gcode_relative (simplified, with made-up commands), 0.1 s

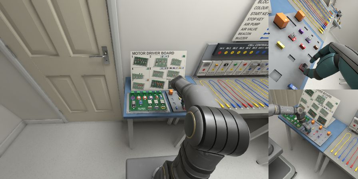R 409 -196 53, 0 0 -100, -3 -100 0, 10, tips 13 23 105, 13 56 105, 5 36 62. Base. Camera 23 153 550, 74 -5 -67, -6 -100 0

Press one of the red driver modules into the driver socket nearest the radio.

G91 G1 X-0.7 Y0.1 Z-4.5 A0.0 B0.0 C0.0 S10.3
